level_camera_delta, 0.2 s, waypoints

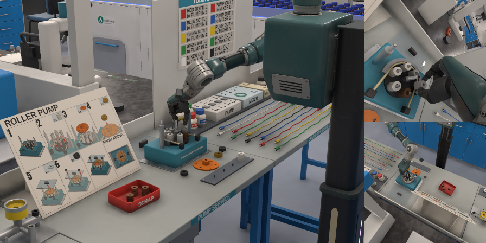R -6 643 1817, 15 97 18, -80 1 60, 7, tips 15 32 124, 15 62 125, 6 45 63, -11 42 56, -22 41 51. Base. Camera 768, 0 33 94, 100 0 0

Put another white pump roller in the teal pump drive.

R500510500500500500493t501513496i502487496m500500500r500500500l501499500 B499500500
